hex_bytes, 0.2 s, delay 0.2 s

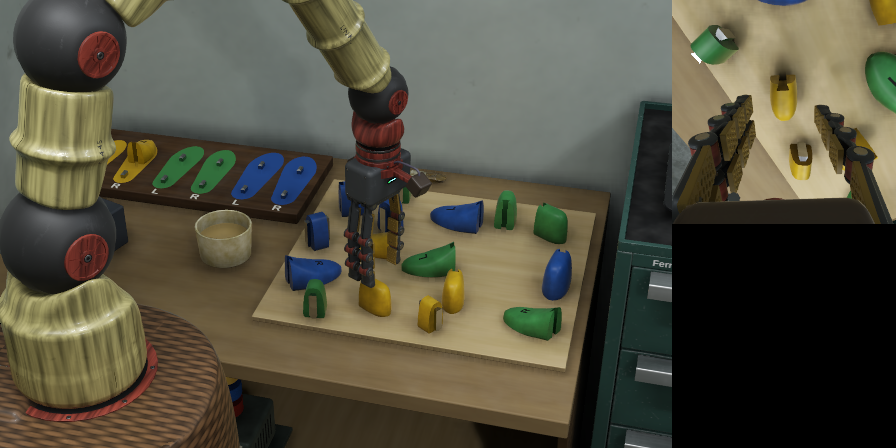R 42 942 1398, 0 100 0, 69 0 72, 59. Base. Camera 1822, -1 53 85, 100 2 0

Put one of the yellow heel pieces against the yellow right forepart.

8008028638008008008E1800800800
